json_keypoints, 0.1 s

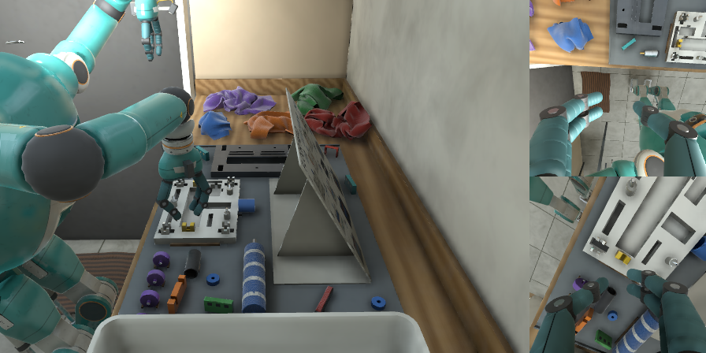R 427 -130 96, 0 2 -100, 82 58 1, 25, tips 0 -21 145, 12 21 146, -12 20 146. L 287 333 320, 0 0 -100, 0 -100 0, 42, tips 0 30 145, 12 -29 146, -12 -29 146. Base. Camera 584 -901 606, 1 87 -49, 100 -2 0
{"right": {"points": [427.0, -132.2, 215.7, 409.1, -142.4, 95.4, 445.6, -116.7, 96.0], "thumb": [0.0, -21.4, 145.2], "index": [11.5, 20.6, 146.3], "middle": [-11.5, 20.0, 146.1]}, "left": {"points": [287.1, 332.7, 439.9, 287.3, 301.7, 319.9, 287.3, 363.4, 319.8], "thumb": [0.0, 30.0, 145.5], "index": [11.5, -28.8, 146.3], "middle": [-11.5, -28.8, 146.3]}, "base": [0.0, 0.0, 0.000]}

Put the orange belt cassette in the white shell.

{"right": {"points": [427.1, -192.2, 215.7, 406.1, -198.5, 95.6, 448.0, -183.2, 95.8], "thumb": [0.0, -21.2, 144.9], "index": [11.5, 20.7, 146.2], "middle": [-11.5, 20.1, 146.1]}, "left": {"points": [287.2, 332.6, 439.7, 287.3, 301.4, 319.7, 287.3, 363.7, 319.7], "thumb": [0.0, 30.3, 145.5], "index": [11.5, -29.2, 146.4], "middle": [-11.5, -29.2, 146.4]}}
